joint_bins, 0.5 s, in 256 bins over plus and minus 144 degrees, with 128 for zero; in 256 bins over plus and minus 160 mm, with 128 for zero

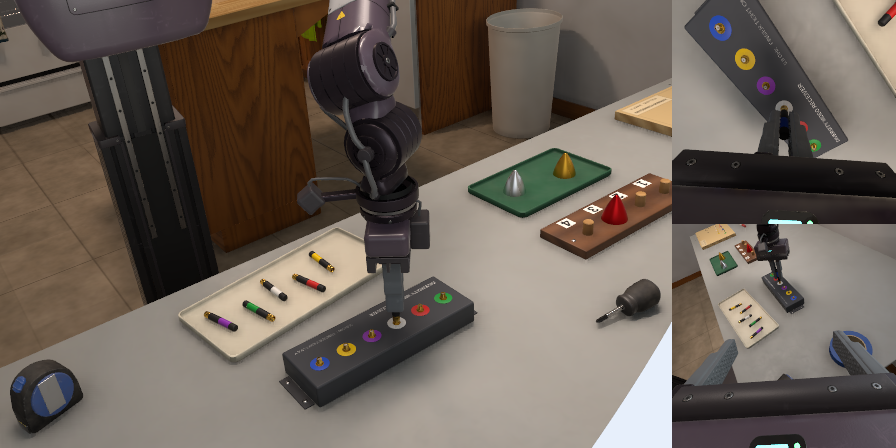R joints 64 82 -70 97 -50 45 -130, 495 -283 1075, 21 83 -52, 95 -31 -10, 110. L joints 95 13 -133 62 -53 23 -158, 594 150 872, 0 0 -100, -83 55 0, 9. Torso joints 791. Camera 1208 -175 1383, -80 34 -50, 44 89 -11

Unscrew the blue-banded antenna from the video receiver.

128 128 128 128 128 128 128 255 123 130 140 124 119 121 167 0 128
